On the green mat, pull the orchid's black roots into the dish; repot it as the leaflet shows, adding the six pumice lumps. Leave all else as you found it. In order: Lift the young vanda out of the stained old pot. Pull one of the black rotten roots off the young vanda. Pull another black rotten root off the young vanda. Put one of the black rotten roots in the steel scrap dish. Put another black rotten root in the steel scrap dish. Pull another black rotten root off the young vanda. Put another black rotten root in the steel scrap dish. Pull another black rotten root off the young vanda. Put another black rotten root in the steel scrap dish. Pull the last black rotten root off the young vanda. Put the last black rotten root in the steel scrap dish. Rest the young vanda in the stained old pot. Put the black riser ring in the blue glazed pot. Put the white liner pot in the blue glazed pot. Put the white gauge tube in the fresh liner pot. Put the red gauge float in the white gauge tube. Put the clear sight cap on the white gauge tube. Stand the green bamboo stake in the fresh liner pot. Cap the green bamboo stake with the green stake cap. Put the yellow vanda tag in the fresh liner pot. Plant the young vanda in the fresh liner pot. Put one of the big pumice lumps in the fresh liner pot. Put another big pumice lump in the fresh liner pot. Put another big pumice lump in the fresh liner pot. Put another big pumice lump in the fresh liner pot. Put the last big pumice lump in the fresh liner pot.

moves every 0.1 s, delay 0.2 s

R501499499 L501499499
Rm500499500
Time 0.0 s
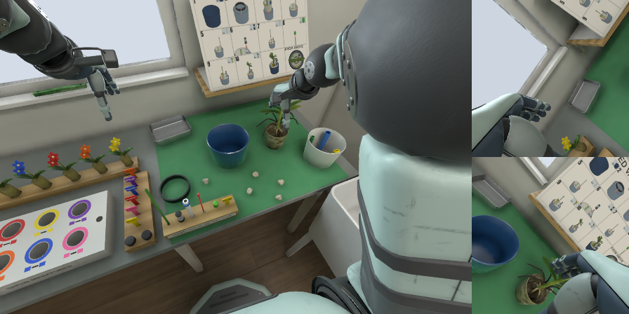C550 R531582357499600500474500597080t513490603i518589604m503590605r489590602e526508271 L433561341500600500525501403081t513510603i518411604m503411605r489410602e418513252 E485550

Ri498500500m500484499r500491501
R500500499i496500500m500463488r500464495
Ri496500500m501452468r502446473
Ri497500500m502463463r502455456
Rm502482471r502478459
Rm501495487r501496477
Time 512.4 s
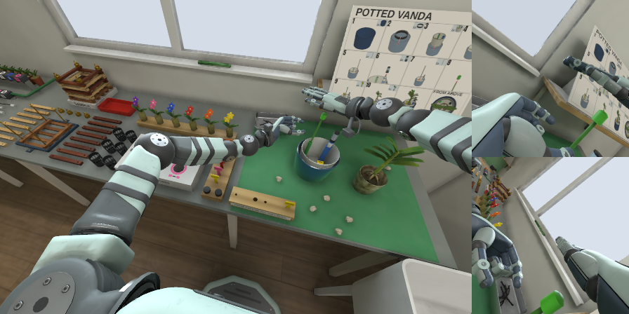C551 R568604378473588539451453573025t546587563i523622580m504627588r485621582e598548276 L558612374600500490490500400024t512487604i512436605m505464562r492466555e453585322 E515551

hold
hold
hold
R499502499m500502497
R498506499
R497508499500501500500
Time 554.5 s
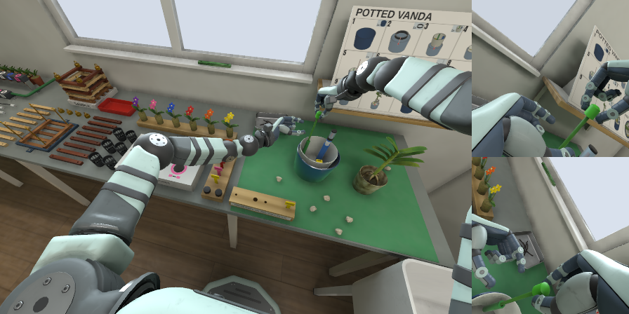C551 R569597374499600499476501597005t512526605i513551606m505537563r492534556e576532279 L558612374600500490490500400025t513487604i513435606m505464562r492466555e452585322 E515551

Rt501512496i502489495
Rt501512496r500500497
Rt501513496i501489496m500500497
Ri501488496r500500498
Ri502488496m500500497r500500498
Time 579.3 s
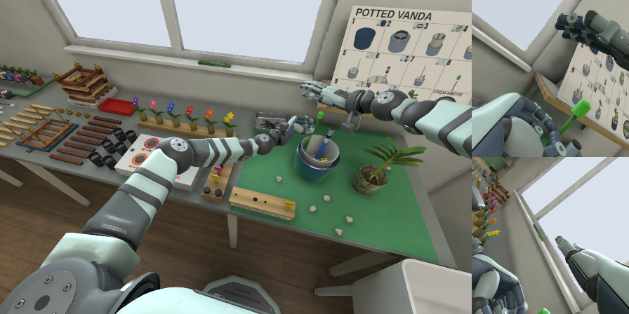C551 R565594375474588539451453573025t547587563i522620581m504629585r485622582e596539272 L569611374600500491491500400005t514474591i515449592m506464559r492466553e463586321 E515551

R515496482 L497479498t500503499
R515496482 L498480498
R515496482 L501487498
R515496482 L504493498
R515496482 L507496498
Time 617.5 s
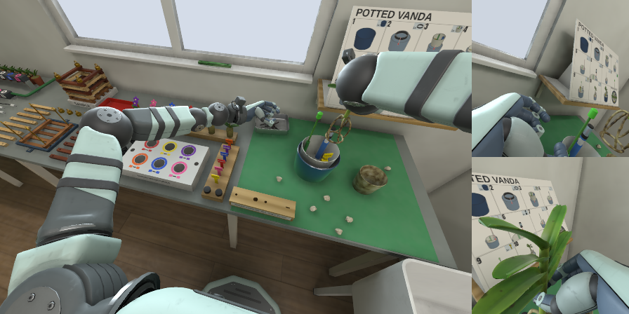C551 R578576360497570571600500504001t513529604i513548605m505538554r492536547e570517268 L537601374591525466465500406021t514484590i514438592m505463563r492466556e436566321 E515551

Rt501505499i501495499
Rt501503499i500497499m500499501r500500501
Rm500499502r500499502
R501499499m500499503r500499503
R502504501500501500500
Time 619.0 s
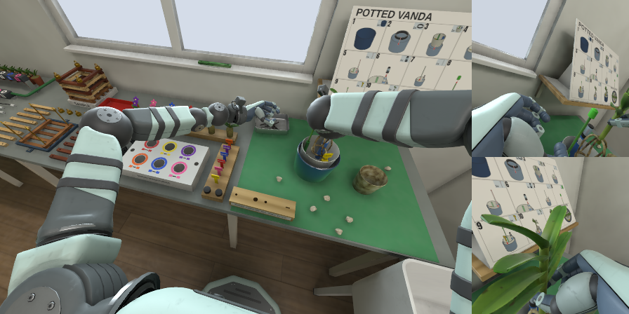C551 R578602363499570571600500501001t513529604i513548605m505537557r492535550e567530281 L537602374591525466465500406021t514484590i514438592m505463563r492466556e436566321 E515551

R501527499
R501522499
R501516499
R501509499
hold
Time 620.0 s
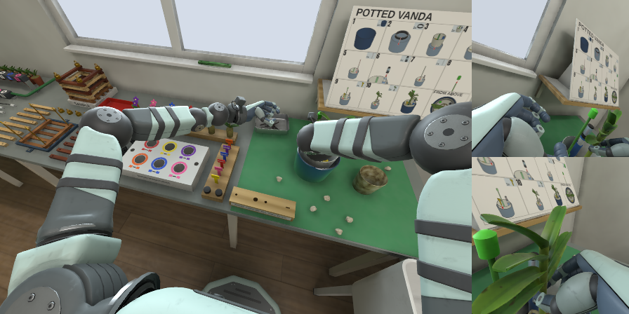C551 R578618364499570571600500501001t513529604i513548605m505537557r492535550e567539286 L537602374591525466465500406021t514484590i514438592m505463563r492466556e436566321 E515551

hold
R501499498
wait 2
Rt500503499i500497499
Rt500501500i500499500
Rt500499500i500501500
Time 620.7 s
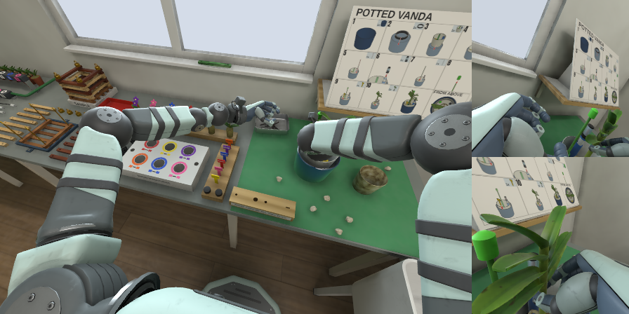C551 R578618364499570571600500501001t513529604i513548605m505537557r492535550e567539286 L537602374591525466465500406021t514484590i514438592m505463563r492466556e436566321 E515551

hold
Rt500499500i500501500
Rt500499500i500501500
Rt500497500i499503500
Rt500494500i499507500m500500502r500500502
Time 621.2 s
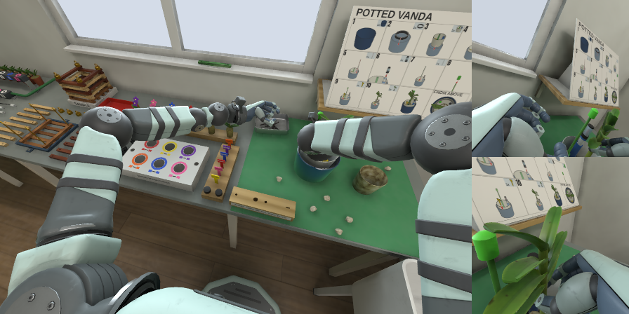C551 R578618364499570571600500501003t513527604i513550605m505537557r492535550e567539286 L537602374591525466465500406021t514484590i514438592m505463563r492466556e436566321 E515551

Rr500499503
Ri500505500r500499504
Rm500500502r500499503
Rr500500502
R501500497i500501500m500500502
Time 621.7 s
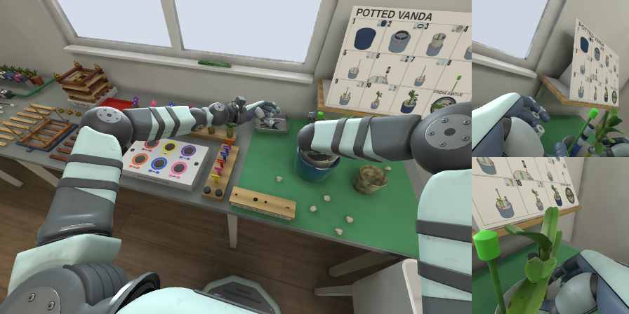C551 R578618364499570571600500501012t513522604i513557605m506537559r492534554e567539286 L537602374591525466465500406021t514484590i514438592m505463563r492466556e436566321 E515551

R500502488m500500502r500500501
R499501477
R499493468m500500502e509489492
R501484465500500499500
R501481468
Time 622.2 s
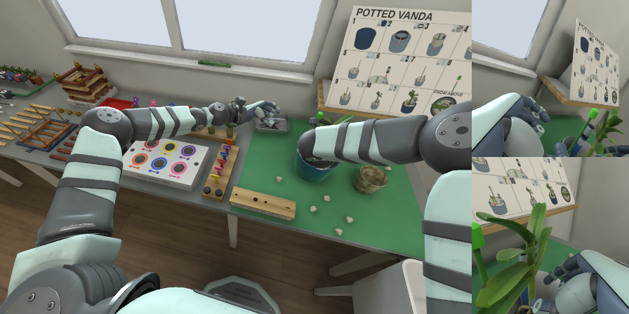C551 R578618355499570571600500501013t513521604i513558605m506537561r492534555e569536284 L537602374591525466465500406021t514484590i514438592m505463563r492466556e436566321 E515551

R501483475
R500490486
hold
R500500499
hold
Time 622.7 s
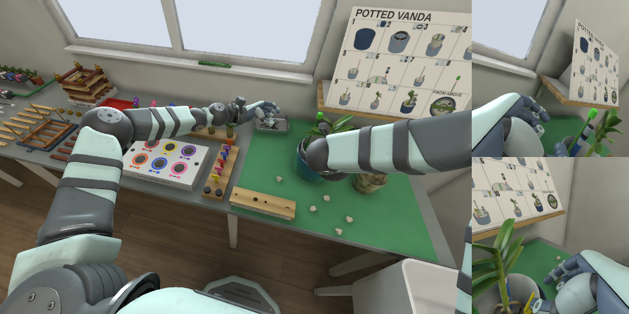C551 R578611345499570571600499502013t513521604i513558605m506537562r492534555e571528279 L537602375591525466465500406021t514484590i514438592m505463563r492466556e436566322 E515551

hold
Rt500496501i500505501
Rt500487502i499515502
Rt500476501i500525500
Rt500473498i500526497
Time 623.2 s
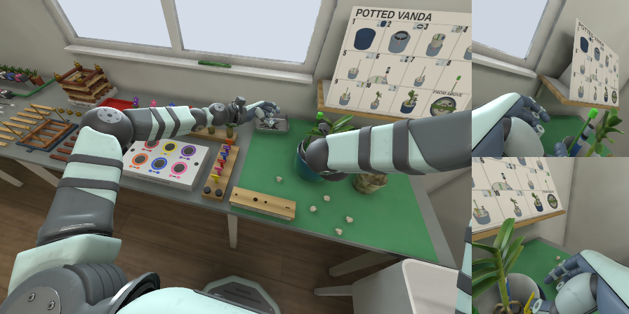C551 R578611345499571571600499502020t513518605i513563607m506537562r492534555e571528278 L537602374591525466465500406021t514484590i514438592m505463563r492466556e436566321 E515551

Rt500479497
hold
hold
hold
hold
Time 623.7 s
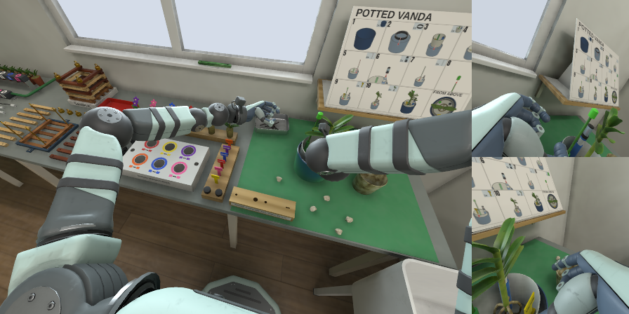C551 R578612345499571571600499502061t512489603i513589604m506537562r492534555e571528278 L537602374591525466465500406021t514484590i514438592m505463563r492466556e436566321 E515551

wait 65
R505507491495500500500t500507501i500492501
R510516483489500500500t500509500i500488497
R513523477486501501500t500512495i500486492
R515526474484501501500t500512489i500489488
R515527473483501500500t500512487i500491490
R515527474483501500500t500510491
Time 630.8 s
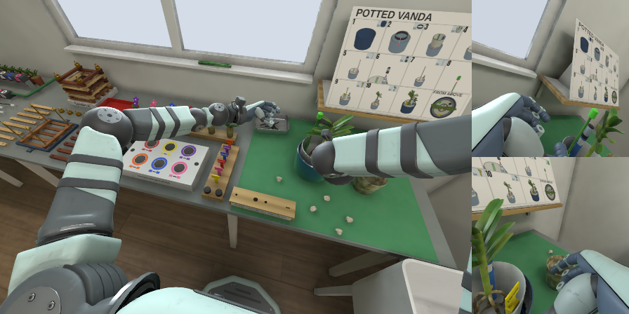C551 R582620337499581558600500501042t513500602i513574599m506537562r492534555e576530278 L537602374591525466465500406021t514484590i514438592m505463563r492466556e436566321 E515551

R514528474482500500500t500504495i500496498
R515528474482500500500t500503498i500497499
R515527474483501500500t500502499i500499500
R515527474483501500500t501507499i501495499m500500499r500500499
R514529473483501500500t500501500i500499500m499500500r500500501
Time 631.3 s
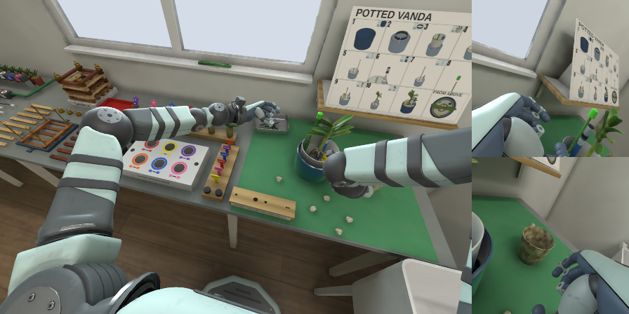C551 R591636322500596528600500500027t513512591i513566591m506537562r492534555e581536280 L537602374591525466465500406021t514484590i514438592m505463563r492466556e436566321 E515551

R514530475484501500500t500503500i500496499r500500499
R510534482488500500500t500499501i500501501r500500501
R505537490493500500500t500499500e504532512
R502532496m501500500e501530511
R501524498i500501500
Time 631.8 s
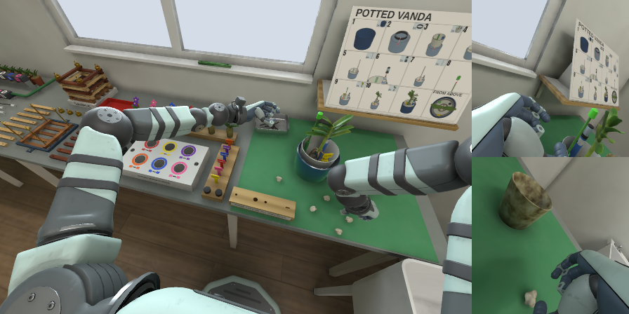C551 R597654310500600501600500499022t513515591i514563591m505537562r492534555e584549285 L537602374591525466465500406021t514484590i514438592m505463563r492466556e436566321 E515551

R500513499
hold
R499502499
R499502499500500501500
Rt501501501i500499501
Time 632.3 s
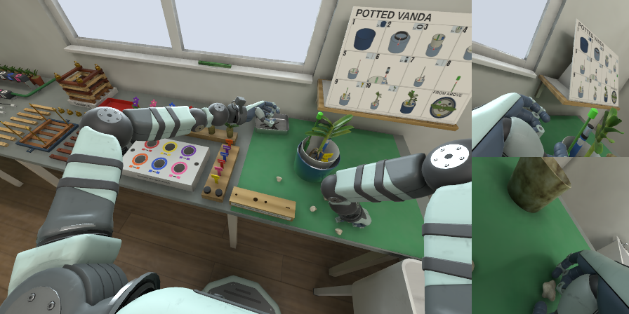C551 R598662309500600500600500499023t513514590i514564591m506537562r492534556e583555288 L537602374591525466465500406021t514484590i514438592m505463563r492466556e436566322 E515551

R498500499t501504501i500496501
R496499499
Ri500495500
Rt500502500i500495500
Ri500495500
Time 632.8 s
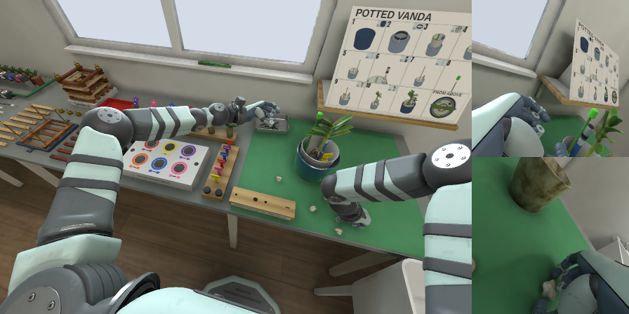C551 R597662309500600500600500499019t514517591i514562591m506537562r492534556e583554287 L537602374590525466465500406021t514484590i514438592m505463563r492466556e436566322 E515551

Rt501502499i501495500
Rt501503500i501495501
Rt501503500i501495500
Rt500503500i500495500
Rt500503500i500495500
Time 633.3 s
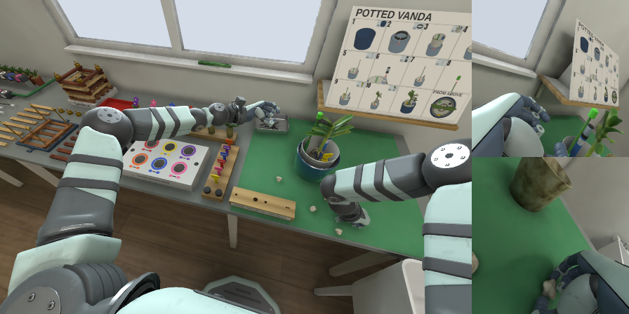C551 R597662309500600500600500499013t514520590i515556592m506537562r492534556e583554287 L537602374590525466465500406021t514484590i514438592m505463563r492466556e436566321 E515551

Rt500499500i500499500
Rt500501499i501498499m500500498r500500498
Ri500498499m500500497
Rt500504499i500497499r500500497
Rm500500497
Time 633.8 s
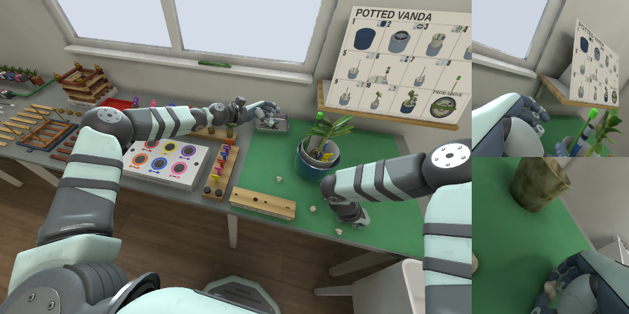C551 R597662309500600500600500499010t514522590i515552591m506537561r492534555e583554287 L537602374591525466465500406021t514484590i514438592m505463563r492466556e436566321 E515551

R500497499t500502500m500500497r500500498
R501485501501500500500r500500498
R502474506502499500500r500501498
R504473521505497501500
R506477535508496502500
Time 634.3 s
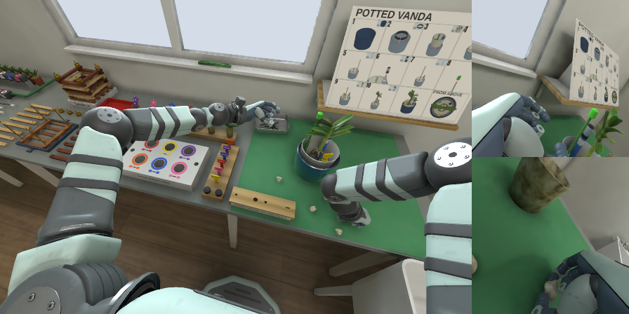C551 R597658310500600501600500499008t514524591i515552591m506537557r492534552e583549285 L537602374590525466465500406021t514484590i514438592m505463563r492466556e436566321 E515551

R506478541510495503500
R503477541511494503500
R499474539513493503500
R496470537514492504500
R495468535514492504500
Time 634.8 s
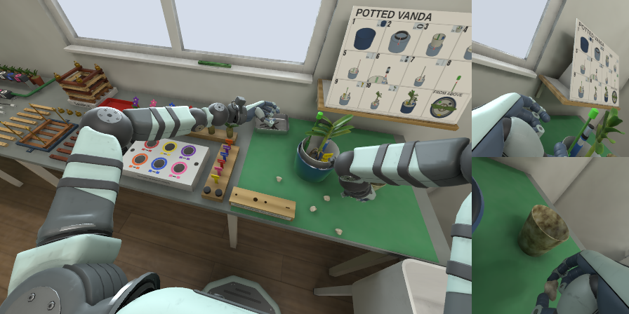C551 R599645330495598517600504509008t514524591i515552591m506537557r492535551e585542281 L537602374591525466465500406021t514484590i514438592m505463563r492466556e435566321 E515551

R495468534514493504500
R495469534514493504500
R494469531515492504500
R489470521515492503500
R484475510514493503500
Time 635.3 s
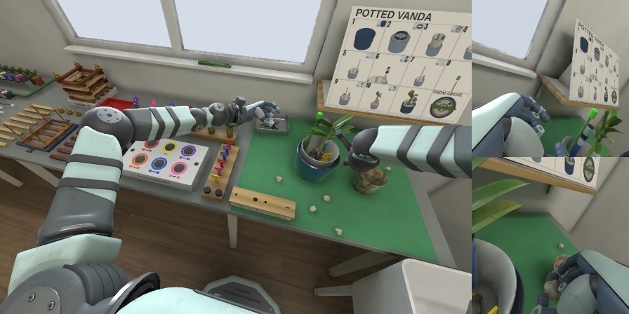C551 R596627351483590541597507525008t514524591i515552591m506537557r492535551e589536275 L537602374591525466465500406021t514484590i514438592m505463563r492466556e436566321 E515551

R484492510510494503500
R487511515506497502500
R491522517503499501500
R494522515
R497512508
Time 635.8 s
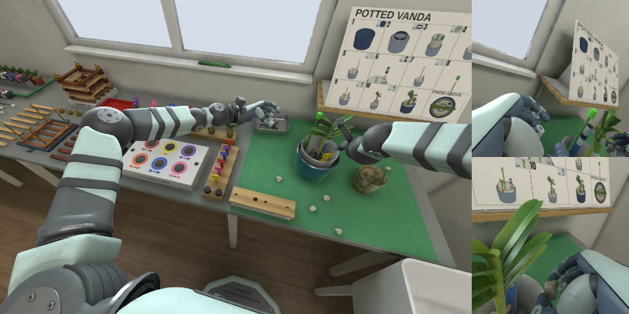C551 R589623361475579555593505535008t514524591i515552591m506537557r492535551e590539277 L537602375591525466465500406021t514484590i514438592m505463563r492466556e436566322 E515551

R499503501
hold
hold
R500499499
R500498499i500499500
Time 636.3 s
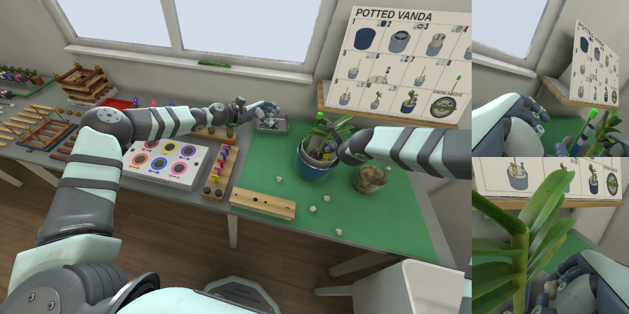C551 R588628364474579556593505535008t514524591i515552591m506537557r492535551e589541279 L537602374590525466465500406021t514484590i514438592m505463563r492466556e435566321 E515551

Rt500499500i500501500
hold
Rt500498500i500501500
Ri500501500
Rt500496500i500503500
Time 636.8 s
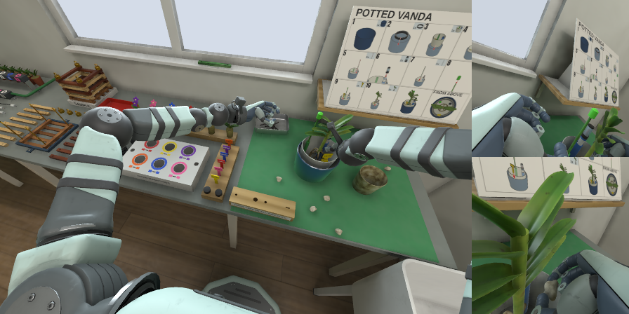C551 R588627364475579555593505535009t514523591i515553591m506537557r492535551e589541279 L537602374590525466465500406021t514484590i514438592m505463563r492466556e435566321 E515551

R500498497t499494500i499508500m500500502r500500501
R503487490t499491501i499511500m500500503r500499503
R506477481t499494500m500500504r500499504
R512480471496500498500i499505500m500500503
R518491466491501496500t500500499m500500503r500500502
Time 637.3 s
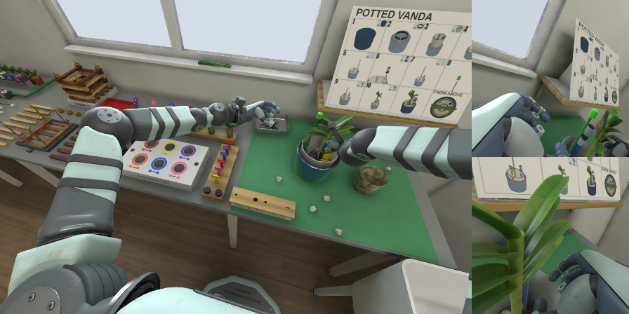C551 R589624361475579555593505535021t514515591i514562592m506537559r492534553e591537274 L537602374591525466465500406021t514484590i514438592m505463563r492466556e436566321 E515551

R522509467487502495500e507497491
R522524470485502494500
R515530472484503493500
R505530474483503493500
R491530476483503493500
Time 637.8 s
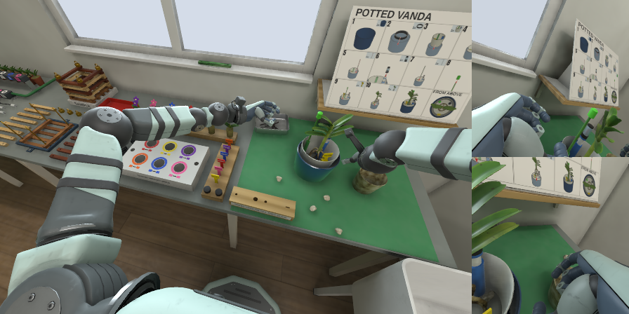C551 R599627344483591538595504532024t514514590i513565592m506537562r492534555e593534271 L537601375591525466465500406021t514484590i514438592m505463563r492466556e435566322 E515551

R479529479484503493500
R470530482484502493500
R467531485485502493500
R474535489489502495500
R484538493494501498500
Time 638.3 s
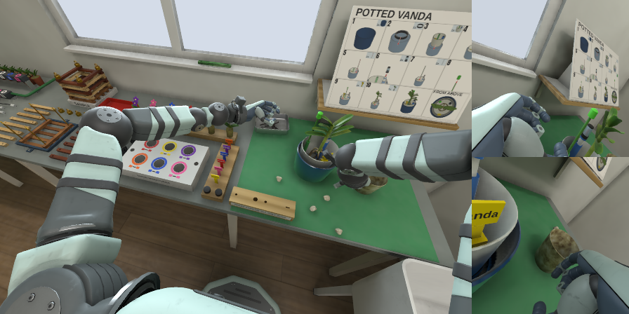C551 R591645331497600509596501527024t514514590i513565592m506537562r492534555e576543286 L537601374591525466465500406021t514484590i514438592m505463563r492466556e436566321 E515551

R494534496497500499500
R500526498
R501513499
R500503499
hold
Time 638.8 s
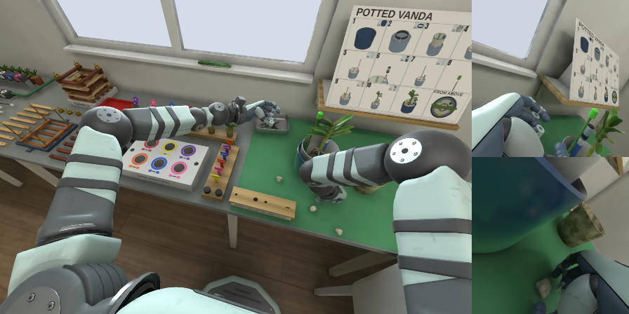C551 R585662329501600500597499525024t513514590i513564591m506537562r492534555e570556292 L537601374590525466465500406021t514484590i514438592m505463563r492466556e435566321 E515551

hold
R499500501t500501500i500499500
R498499502t500504500i500495500
R498499501
hold
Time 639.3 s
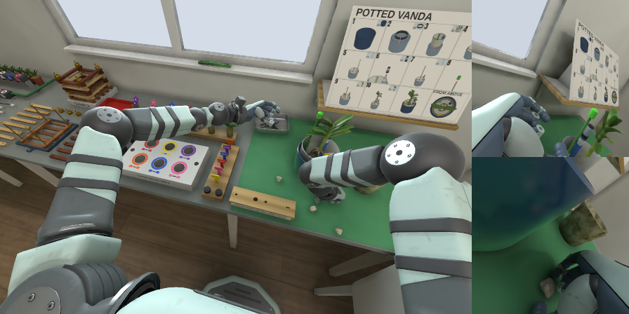C551 R584662329501600500597499525022t513515590i513564591m506537562r492534555e570556292 L537601374591525466465500406021t514484590i514438592m505463563r492466556e436566321 E515551

Rt501502500i501496500
Ri500496500
Rt500501500i500496500
Rt500503500i500496500
Rt500504500i500496500
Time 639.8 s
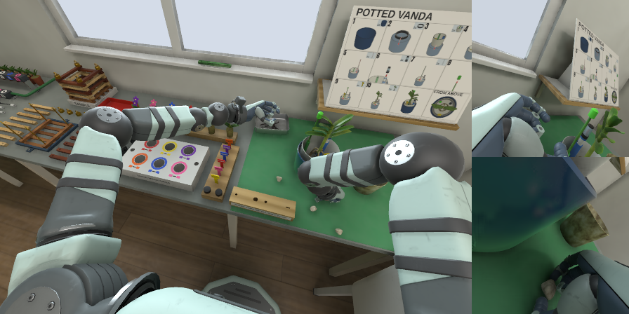C551 R584662329500600500597500525015t514519590i514557591m506537562r492534555e570556292 L537601374591525466465500406021t514484590i514438592m505463563r492466556e436566321 E515551

Ri500496500
Rt500501500i500499500
Rt500502499i500498499m500500498r500500498
Rm500500497
Rt501503499i501496499r500500497
Rm500500497
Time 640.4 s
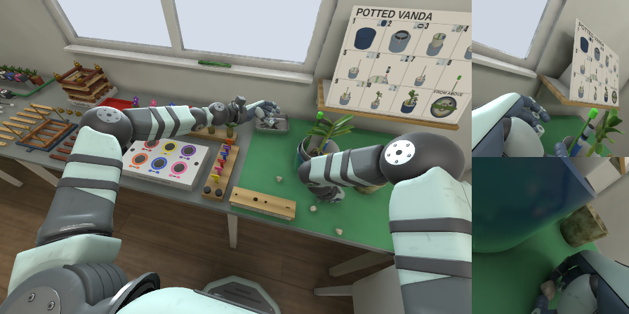C551 R584661329500600500597500525011t514522590i514555591m506537561r492534554e570556292 L537601374591525466465500406021t514484590i514438592m505463563r492466556e436566321 E515551

R500497499m500500497r500500498
R501486500501500500500t500502499r500500498
R504473501503500501500t500503499i500497499m500500498
R512465504507499503500r500501498
R519464508512498505500t500502501i500498501m499500505r500500505
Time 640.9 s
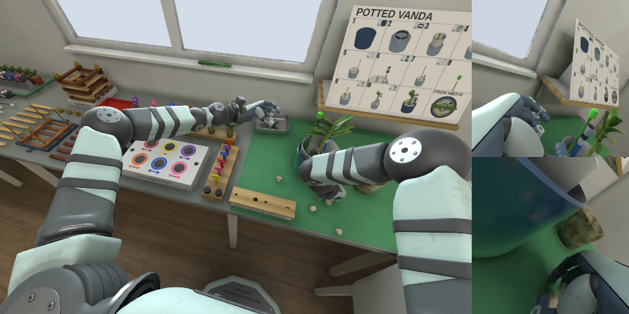C551 R585656330500600502597500525007t515524589i515551591m506537557r492534551e571551290 L537601374591525466465500406021t514484590i514438592m505463563r492466556e436566321 E515551

R522465511514498507500t499504501i500497501
R521466514515498507500i500497501
R513474512512498505500t500504500i501495500
R504488505t500504500i500495500m500500501
R500497500501500500500i500495500
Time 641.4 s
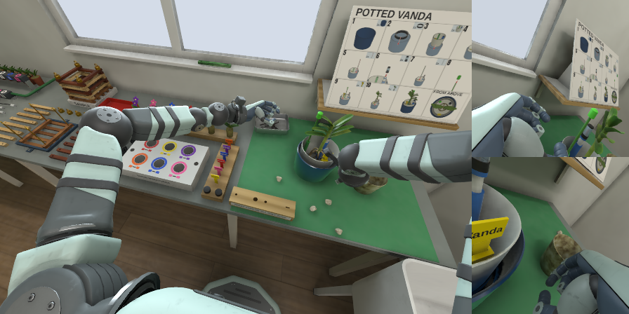C551 R594638338489596525596503529001t514529590i515548592m505536562r492534556e585537278 L537601374590526466465500406021t514484590i514438592m505463563r492466556e435566322 E515551

Rt500503501i500496500
Rt500504500
Rt500504500
R499501494499501500500t500499500i499505500
R496504482497504499500t500494499i499509499
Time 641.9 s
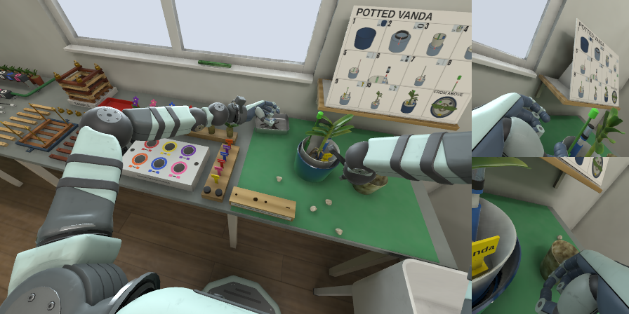C551 R594637338489596526596503529000t514533591i516543592m505536562r492534556e586537278 L537601374590525466465500406021t514484590i514438592m505463563r492466556e436566321 E515551

R493508470494507498500t500490501i499511499
R490511461492509498500t500489500i499512500
R489513457491510498500t499488500i498512500
R489513455491510497500t499489501i498511500
R489514455491510497500t499492500
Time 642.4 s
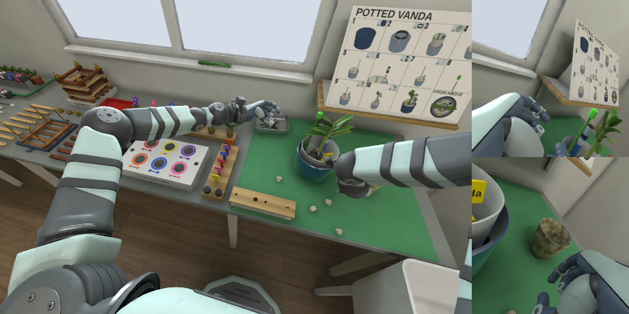C551 R590642321494599516599503516013t514522591i514558592m505536562r492534556e582537280 L537601374591525466465500406021t514484590i514438592m505463563r492466556e436566321 E515551

R490515456491510498500
R491518462492508498500i500501500
R494527475494505499500
R497532487497503499500
R499529495
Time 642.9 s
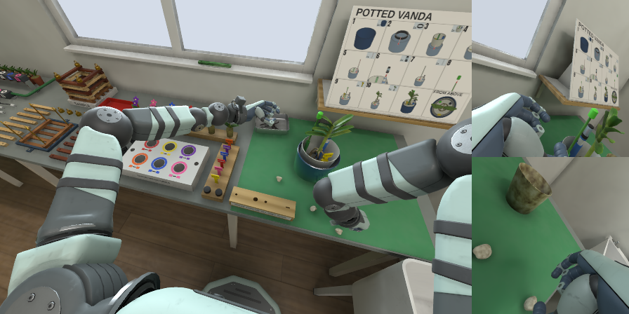C551 R585653300500600501600500500024t513514591i513565592m505536562r492534556e576545287 L537601374591525466465500406021t514484590i514438592m505463563r492466556e436566322 E515551

R500521498
hold
R500502499
hold
hold
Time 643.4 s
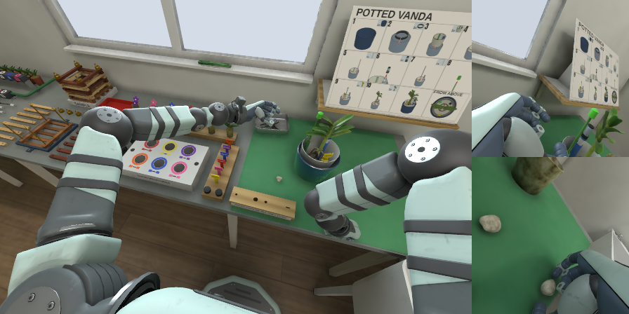C551 R585662299500600501600500499024t513514590i513565591m505536562r492534556e574553290 L537601374591525466465500406021t514484590i514438592m505463563r492466556e436566322 E515551

R500500499t500503500i500497500
R499500498t501505500i501495500
hold
R499499499i501495500
Ri500495500
Ri500495500
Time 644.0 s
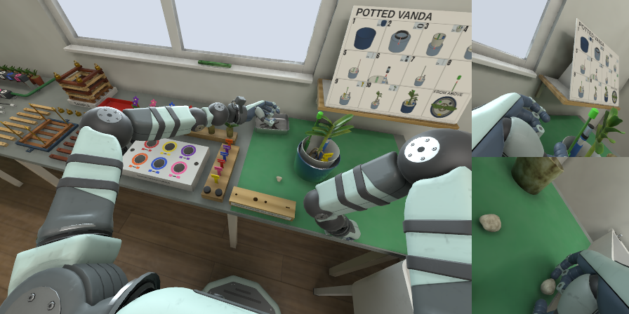C551 R585662299500600500600500499018t514518590i514561591m505536562r492534556e574553290 L537601374590525466465500406021t514484590i514438592m505463563r492466556e436566321 E515551

Rt500502500i500496500
Rt500503500i500496500
Rt500504500i500495500
Rt501504500
Rt501504500i501495500
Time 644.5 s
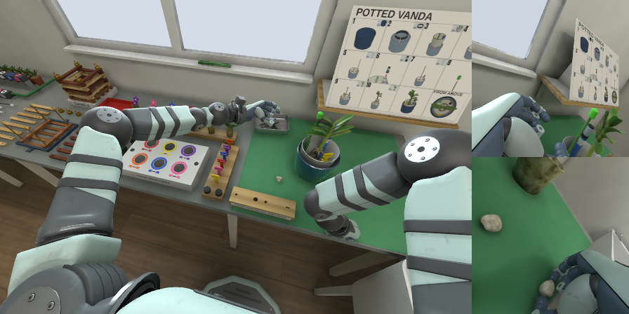C551 R585662299500600500600500499012t514521590i515555591m505536562r492534556e574552290 L537601374591525466465500406021t514484590i514438592m505463563r492466556e436566321 E515551

Rt500500499i500499499
Rt500502498i501497498m500500498r500500498
Rm500500497
Rt500503499i501496499r500500497
R501497499m500500497
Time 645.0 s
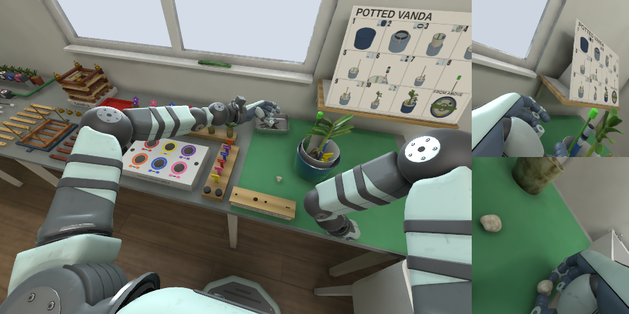C551 R585661299500600500600500499009t515523590i515553591m505536561r492534555e574552290 L537601374591525466465500406021t514484590i514438592m505463563r492466556e436566321 E515551

R503485501r500500498e508489494
R507473506502499501500m500500497r500500498
R516472518506497502500r500500498
R525476529509495503500
R525477536511494503500
